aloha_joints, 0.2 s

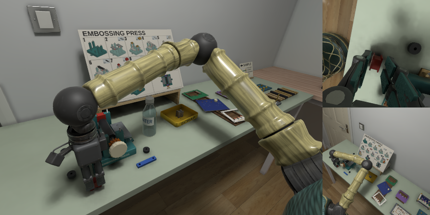R joints 126 32 67 108 -62 -79 16, 663 -42 43, 0 0 -100, 78 -63 0, 32. Torso joints 394. Base. Camera 395 201 458, 25 -83 -49, -95 -31 5
[2.196, 0.556, 1.166, 1.891, -1.083, -1.379, 0.283, 0.28, 0.394, 0.000, 0.000, 0.000]

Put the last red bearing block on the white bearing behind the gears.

[2.194, 0.556, 1.161, 1.894, -1.088, -1.372, 0.284, 0.28, 0.394, 0.000, 0.000, 0.000]
